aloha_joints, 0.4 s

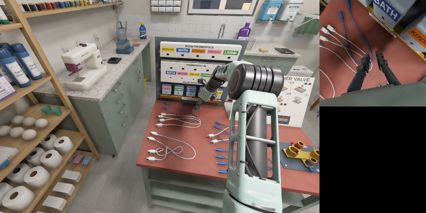R joints 6 51 3 66 14 55 -68, 702 21 65, 16 24 -96, 83 -55 0, 23. Torso joints 370. Base. Camera 4 149 637, 76 13 -64, 17 -99 0
[0.105, 0.896, 0.060, 1.154, 0.252, 0.961, -1.187, 0.17, 0.370, 0.000, 0.000, 0.000]

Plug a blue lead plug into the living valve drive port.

[0.097, 0.929, 0.067, 1.185, 0.254, 0.897, -1.193, 0.12, 0.370, 0.000, 0.000, 0.000]
